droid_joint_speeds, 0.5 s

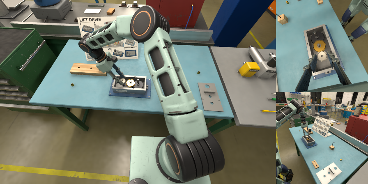R joints -16 62 43 77 -53 86 -15, 474 257 88, -5 -47 -88, -99 11 0, 42. Torso joints 430. Base. Camera -10 137 693, 54 2 -84, 3 -100 0

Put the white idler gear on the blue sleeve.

[0.00, 0.02, -0.01, -0.01, -0.01, -0.02, 0.00, 0.76, 0.000, 0.000, 0.000, 0.000]
